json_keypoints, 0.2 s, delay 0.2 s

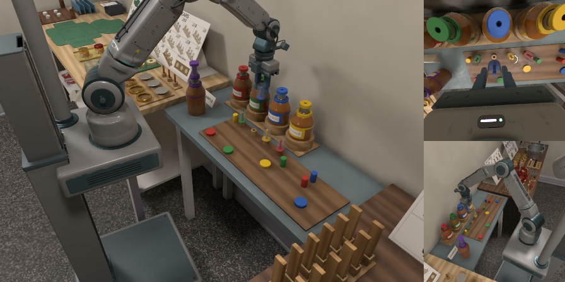R 604 -4 216, 1 0 -100, 14 -99 0, 33. Base. Camera -25 -903 816, 34 72 -61, 90 -44 -2
{"arm": {"points": [602.9, -4.6, 336.0, 600.3, 21.9, 216.0, 607.7, -30.6, 216.0]}, "base": [0.0, 0.0, 0.000]}

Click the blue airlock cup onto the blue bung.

{"arm": {"points": [669.2, -7.8, 394.4, 666.9, 13.9, 274.4, 672.9, -28.7, 274.3]}, "base": [0.1, 0.0, 0.000]}
